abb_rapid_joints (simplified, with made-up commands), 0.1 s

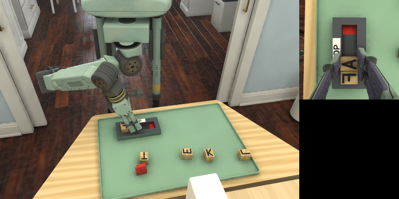R joints 62 91 -61 121 -61 98 -36, 583 50 51, -7 33 -94, 98 21 0, 35. Torso joints 565. Base. Camera 1259 126 750, -76 -2 -65, -2 100 0
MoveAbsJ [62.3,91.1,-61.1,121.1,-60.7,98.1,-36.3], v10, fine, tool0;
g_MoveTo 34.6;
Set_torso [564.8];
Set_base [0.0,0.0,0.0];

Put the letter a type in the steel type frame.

MoveAbsJ [62.4,91.0,-61.4,120.9,-60.8,98.3,-36.4], v20, fine, tool0;
g_MoveTo 0.9;
Set_base [0.0,-0.1,0.0];
